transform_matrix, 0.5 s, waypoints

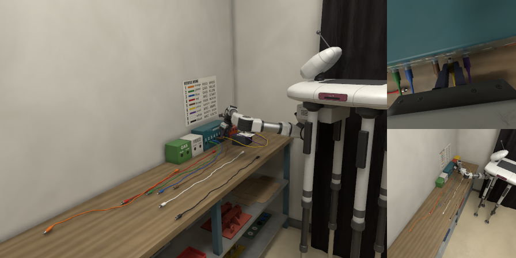R 851 118 63, 40 12 -91, 28 -96 0, 14. Base. Camera -655 1452 668, 79 -56 -26, -59 -80 -7
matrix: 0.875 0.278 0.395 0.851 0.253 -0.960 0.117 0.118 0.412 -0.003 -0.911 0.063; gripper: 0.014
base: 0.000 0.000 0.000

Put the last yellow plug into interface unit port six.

matrix: 0.876 0.280 0.394 0.856 0.254 -0.960 0.118 0.120 0.411 -0.003 -0.912 0.062; gripper: 0.000
